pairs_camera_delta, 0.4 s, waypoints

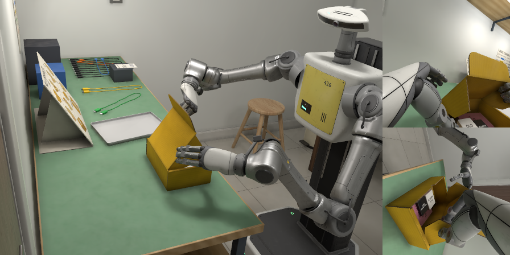R -64 -19 1317, -68 73 -2, 47 41 -78, 0, tips 16 35 133, 24 48 133, 7 49 134, -11 50 131. L 12 89 1124, -55 9 83, 82 25 51, 95, tips 10 5 134, 25 -107 135, 7 -106 135, -11 -107 132. Base. Camera 1510, 7 -89 -44

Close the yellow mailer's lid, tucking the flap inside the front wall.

R: position x=+0 y=+1 z=+0 rotation rx=+0.0 ry=+0.0 rz=+0.0 thumb thumb_x=+7 thumb_y=+31 thumb_z=-13 index index_x=-6 index_y=-20 index_z=-12 middle middle_x=-2 middle_y=-9 middle_z=-5 ring ring_x=-1 ring_y=+0 ring_z=+0 | L: position x=-7 y=-9 z=+18 rotation rx=+0.3 ry=-0.4 rz=-0.3 grip=-14 thumb thumb_x=+2 thumb_y=-8 thumb_z=+0 index index_x=+0 index_y=+9 index_z=+0 middle middle_x=+0 middle_y=+9 middle_z=+0 ring ring_x=+0 ring_y=+8 ring_z=+0 | base forward=+0 left=+0 turn_left=+0.0
